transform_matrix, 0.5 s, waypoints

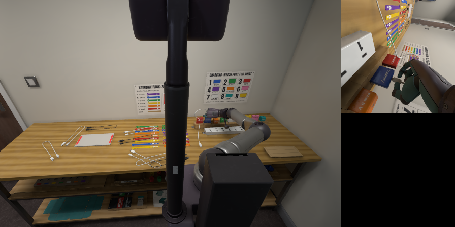R 770 -152 118, 86 7 -50, -7 100 2, 6, tips 18 32 107, 18 60 108, 7 45 63, -10 43 56, -22 42 51. Base. Camera -361 164 823, 85 0 -52, 0 -100 0
matrix: -0.502 -0.071 0.862 0.770 -0.022 0.997 0.069 -0.152 -0.865 0.016 -0.502 0.118; gripper: 0.006; thumb: 0.018 0.032 0.107; index: 0.018 0.060 0.108; middle: 0.007 0.045 0.063; ring: -0.010 0.043 0.056; little: -0.022 0.042 0.051
base: 0.000 0.000 0.000

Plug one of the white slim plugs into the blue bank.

matrix: -0.437 -0.071 0.897 0.771 -0.034 0.997 0.063 -0.153 -0.899 -0.003 -0.439 0.131; gripper: 0.009; thumb: 0.018 0.030 0.107; index: 0.017 0.064 0.108; middle: 0.006 0.044 0.070; ring: -0.010 0.041 0.061; little: -0.021 0.040 0.056
